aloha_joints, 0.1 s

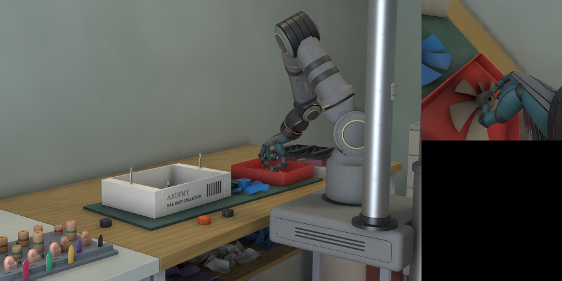R joints 153 -30 109 130 95 45 -107, 409 -186 40, 3 0 -100, 100 -8 3, 17, tips 13 18 91, 14 58 91, 6 37 62. Torso joints 457. Base. Camera -517 1225 385, 63 -76 -15, -77 -63 -1
[2.674, -0.524, 1.907, 2.274, 1.665, 0.779, -1.866, 0.21, 0.013, 0.018, 0.091, 0.014, 0.058, 0.091, 0.006, 0.037, 0.062, 0.457, 0.000, 0.000, 0.000]

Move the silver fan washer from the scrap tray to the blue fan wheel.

[2.674, -0.524, 1.906, 2.274, 1.665, 0.779, -1.865, 0.19, 0.014, 0.021, 0.091, 0.014, 0.058, 0.091, 0.005, 0.036, 0.062, 0.457, 0.000, 0.000, 0.000]
